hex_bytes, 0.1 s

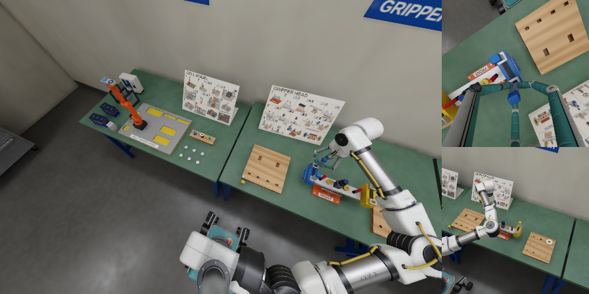R 499 773 321, 0 100 0, -10 0 100, 12, tips 0 -12 199, 10 6 199, -12 6 199. Base. Camera 972, -1 88 47, 100 1 0

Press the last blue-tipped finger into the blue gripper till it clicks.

7FE7FC804800800800FFB800800800800800800800800800800800800
